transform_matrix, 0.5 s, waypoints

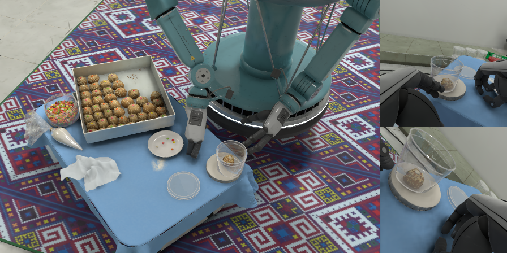R 396 -134 -3, 3 -3 -100, 100 9 3, 3, tips 18 34 106, 18 60 108, 7 43 74. L 325 -9 38, 12 -76 -64, -99 -16 0, 95, tips 15 8 124, 21 -102 125, 4 -102 126. Camera 1102 39 851, -67 -18 -72, -28 96 2
right matrix: -0.086 0.996 0.029 0.396 0.996 0.086 -0.026 -0.134 -0.028 0.027 -0.999 -0.003; gripper: 0.003; thumb: 0.018 0.034 0.106; index: 0.018 0.060 0.108; middle: 0.007 0.043 0.074
left matrix: 0.100 -0.987 0.122 0.325 -0.628 -0.158 -0.762 -0.009 0.772 0.000 -0.636 0.038; gripper: 0.095; thumb: 0.015 0.008 0.124; index: 0.021 -0.102 0.125; middle: 0.004 -0.102 0.126

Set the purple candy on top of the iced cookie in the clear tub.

right matrix: -0.086 0.996 0.032 0.396 0.996 0.086 -0.023 -0.133 -0.026 0.030 -0.999 -0.006; gripper: 0.002
left matrix: 0.095 -0.989 0.116 0.326 -0.628 -0.150 -0.763 -0.009 0.772 0.000 -0.636 0.038; thumb: 0.015 0.008 0.125; index: 0.022 -0.102 0.126; middle: 0.004 -0.101 0.125
